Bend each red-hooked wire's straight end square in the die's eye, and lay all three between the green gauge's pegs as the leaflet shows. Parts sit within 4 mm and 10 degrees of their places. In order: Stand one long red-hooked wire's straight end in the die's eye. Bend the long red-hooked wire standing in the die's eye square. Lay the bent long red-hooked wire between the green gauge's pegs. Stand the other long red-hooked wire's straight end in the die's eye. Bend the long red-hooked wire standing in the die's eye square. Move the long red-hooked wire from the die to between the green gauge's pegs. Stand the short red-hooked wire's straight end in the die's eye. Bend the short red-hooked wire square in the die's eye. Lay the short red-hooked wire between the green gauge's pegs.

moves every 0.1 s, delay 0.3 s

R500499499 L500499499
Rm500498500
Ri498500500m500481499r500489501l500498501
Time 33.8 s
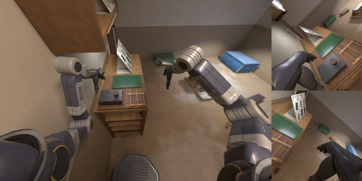C549 R547591354500600500511500599096t515488623i521606624m504606625r487607622l472604602e603576290 L444597352500600500489500401096t515512623i521394624m504394625r487393622l472396602e431614293

Ri496500500m500456485r500458494l502476507
Ri495500500m502445462r502437467l506446496
Rm502460457r503450448l507439468
Ri498500500m502483469l505462455
Rl501489465
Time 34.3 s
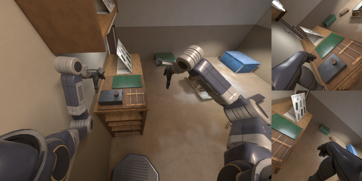C549 R547591355500600500511500599091t515488623i519605624m504583622r487589622l472597606e603575290 L444597352500600500489500401096t515512623i521394624m504394625r487393622l472396602e431613294

Rm500499494l500500486
Rm500500496r500501495l501500495
Rl501501497 B500498502
Rr500500498l501500498 B501494507
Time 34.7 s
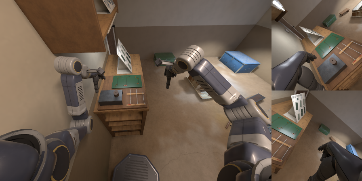C549 R547590355500600500511500599072t515488623i515605624m506544578r490539571l478538564e603575290 L444597352500600500489500401096t515512623i521394624m504394625r487393622l472396602e431613294

Rr500500499l500501499 B503489515
B504483522
B505476529
B506471536
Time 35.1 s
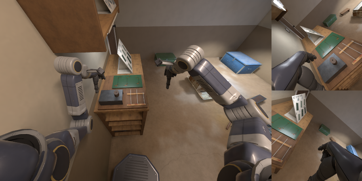C549 R547590355500600500511500599072t515488623i515605624m506544575r490540567l479538560e604575290 L444597352500600500489500401096t515512623i521394624m504394625r487393622l472396602e431613294

B508466543
R501500498 B509461549
B510457555
L501500499 B512453560
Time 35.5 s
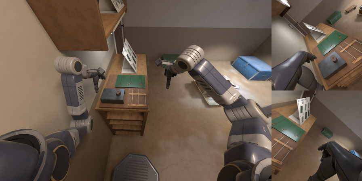C549 R547590355500600500511500599072t515488623i515605624m506544575r490540566l479539560e603575288 L444597353500600500489500401096t515512623i521394624m504394625r487393622l472396602e431613295

B513449564
B514446569
B515443573
B516440576
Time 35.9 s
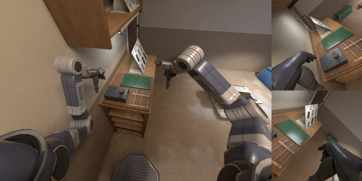C549 R547591355500600500511500599072t515488623i515605624m506544575r490540566l479539560e603576291 L444597353500600500489500401096t515512623i521394624m504394625r487393622l472396602e431613294

B516438578
B517437580
B517436582
B517436582
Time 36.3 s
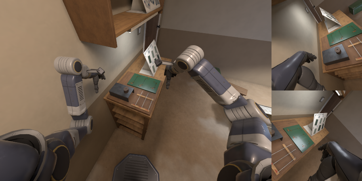C549 R547591355500600500511500599072t515488623i515605624m506544575r490540566l479539560e602576287 L444597353500600500489500401096t515512623i521394624m504394625r487393622l472396602e430614296

B517436582
B517437581
B517438579
B516439577
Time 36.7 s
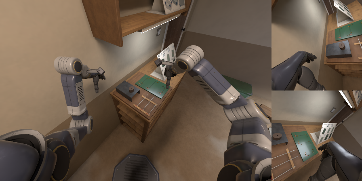C549 R547591355500600500511500599072t515488623i515605624m506544575r490540566l479539560e601576287 L444597353500600500489500401096t515512623i521394624m504394625r487393622l472396602e429614296

B515441575
B514444571
B514447567
B513451563
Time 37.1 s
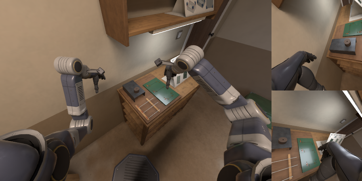C549 R547591355500600500511500599072t515488623i515606624m506544575r490540566l479539560e601576287 L444597353500600500489500401096t515512623i521394624m504394625r487393622l472396602e429614296

B511455558
B510459552
B509463546
B507469540
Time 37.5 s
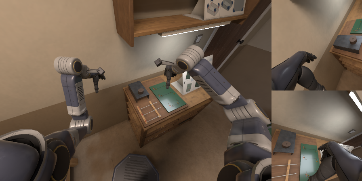C549 R547591355500600500511500599072t515488623i515606624m506544575r490540566l479539560e601576288 L444597352500600500489500401096t515512623i521394624m504394625r487393622l472396602e429614295

B505474533
B504479526
B503485519
B502491512
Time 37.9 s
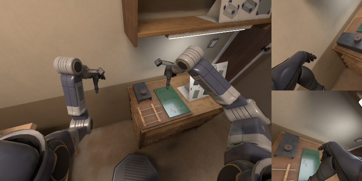C549 R547591354500600500511500599072t515488623i515606624m506544575r490540566l479539560e602576289 L444597352500600500489500401096t515512623i521394624m504394625r487393622l472396602e429614294

hold
R498499499
hold
hold
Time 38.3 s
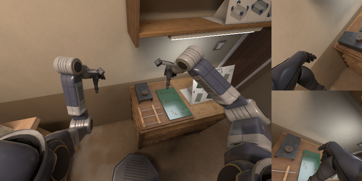C549 R547591354500600500511500599072t515488623i515606624m506544575r490540566l479539560e602576290 L444597352500600500489500401096t515512623i521394624m504394625r487393622l472396602e430614293

hold
hold
hold
hold
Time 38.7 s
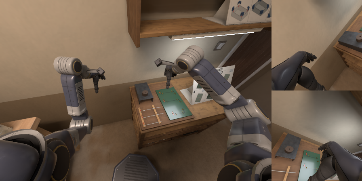C549 R547591354500600500511500599072t515488623i515606624m506544575r490540566l479539560e603576290 L444597352500600500489500401096t515512623i521394624m504394625r487393622l472396602e431614294

hold
hold
R500504499e499504500 L500504499e500504500
R500511499e499512500 L500511499e500511500
R500518499e500519500 L500518499e500518500
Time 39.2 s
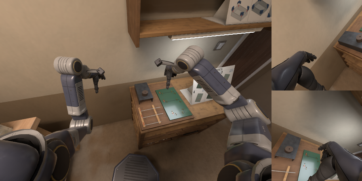C549 R547591354500600500511500599072t515488623i515606624m506544575r490540566l479539560e603576290 L444597352500600500489500401096t515512623i521394624m504394625r487393622l472396602e431613293

R500523499e500523499 L500524499e501523498
R500525499e500524499 L500525499e501524497
R500523498e500522499 L500522498e501522499
R500521498e500521500 L500520498e500521500
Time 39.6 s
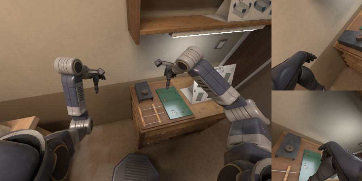C549 R547591355500600500511500599072t515488623i515606624m506544575r490540566l479539560e603576290 L444598352500600500489500401096t515512623i521394624m504394625r487393622l472396602e431614293

R500519499e499521501 L500519499e500520501
R500519499e499521501 L500519499e500520501
R500520499e499520501 L500520499e500520501
R500517499e499518502 L500517499e499518503
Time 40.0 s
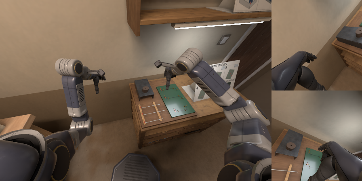C549 R547592354500600500511500599072t515488623i515606624m506544575r490540566l479539560e603577290 L444599352500600500489500401096t515512623i521394624m504394625r487393622l472396602e431615292

R500509499e499512503 L500509499e499512506
hold
hold
hold
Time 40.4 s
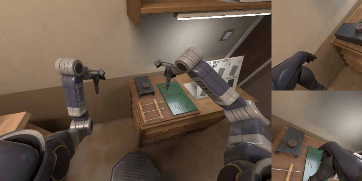C549 R547592355500600500511500599072t515488623i515606624m506544575r490540566l479539560e603576290 L444598352500600500489500401096t515512623i521394624m504394625r487393622l472396602e431614293

hold
hold
R496507497500498501500t500507502i500493502 L510501507501505499500t500496501i500505501m500505500r500505500l500503502
R491513496500495501500t500512501i500489501 L520502516502509498500
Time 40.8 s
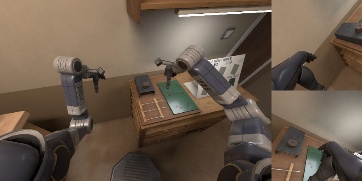C549 R547590355500600500511500599072t515488623i515606624m506544575r490540566l479539560e603575290 L444597352500600500489500401096t515512623i521394624m504394625r487393622l472396602e431613294

R490515496500495501500t500511501i500488501 L525501519503511498500t500496501i500506501m500505500r500505500l500503502
R490515495500495502500t500510499i500488495 L525501519504511498500t500493500i500506500m500505500r500505500l500504502
R490515495500495502500t500509494i500488487 L524501518504511498500t500494500m500505500r500505500
R490514495500495502500t500511487i501488483 L523501518503511498500t500495500i500504500m500505500r500505500l500503501
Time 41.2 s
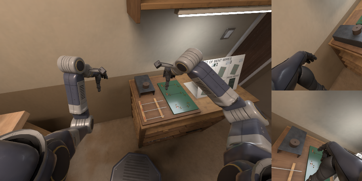C549 R545593354499600500507500600062t515494625i515598626m506544575r490540566l479539560e603578290 L449597356502600501483501402096t515509624i521399625m504398625r488397622l472398604e432613295

R490514495500495502500t501511484i501490488 L524502518503511498500t500495500i500505500m500505500r500505500
R491515495500495502500t501510488i501490495 L524502518503511498500t500494500i500505500m500505500r500505500
R491515496501495501500t501513494i501490499e500509494 L523502518504511498500i500504500m500505500r500505500l501506503
R491516496500495501500i501488500e500508495 L523502518504511498500t500495500i500505500m500505500r500505500l501514504
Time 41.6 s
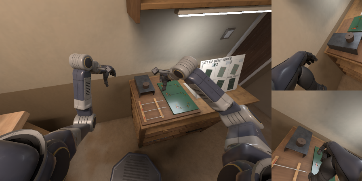C549 R541599352497600499500501600041t515507622i516582616m506544575r490540566l479539560e602583288 L458598364504600505468506405084t515502624i521405625m504403625r488403622l472402605e435612297

R492516496500495502500t501511499i501495500 L524502518503510498500t500495500i500505500m500505500r500505500
R492516496500496502500i501495499 L523502519503510498500t500495500i500505500m500505500r500505500l500507501
R492516496500496501500 L523503519503511498500t500495500i500505500m500505500r500505500l500503500
R493516496500496501500t500498499i500497499 L523504518504511498500t500495500i500505500m500505500r500505500l500503500
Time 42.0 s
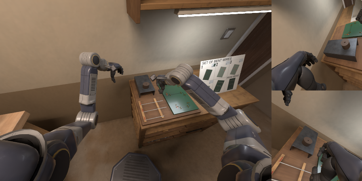C549 R536607351495600499492501600018t517523607i517568608m506544575r490540566l479539560e602588285 L470599374509599508451511414070t515496624i521411625m504410625r488410622l473409608e437610300

R494516497500497501500t500503497i501490496m500500498r500500498l500500498 L523505518504510497500t500495500i500505500m500505500r500505500l500503500
R494517497500497501500t500501500i499500500m500500499r500500499l500500499 L523505518503510497500t500496500i500505500m500505500r500505500l500503500
R494517497500497501500t501507498i501494498m500500499r500500498l500500499 L522507518503511498500t500496500i500505500m500505500r500505500l500503500
R495517497501498501500t500500501i499504502m500500501r500500501l500500501e500507493 L522508518504511498500t500496500i500505500m500505500r500505500l500503500
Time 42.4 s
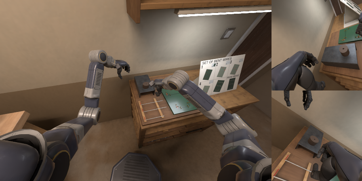C549 R533615349492600498485501599009t518529606i518563607m506544574r490540566l479539560e601593282 L481601383513599510437516424058t515490624i521418625m504416625r488416622l473418610e440606304

R496517497501498501500 L522510517503510498500t500496500i500505500m500505500r500505500l500503500
R496517497500498501500 L522511517503509498500t500496500i500505500m500505500r500505500l500503500
R497517498t500499501 L520514516503509498500t500496500i500505500m500505500r500505500l500503500
R498517499500499500500 L518518514503509498500t500496500i500505500m500505500r500505500l500503500
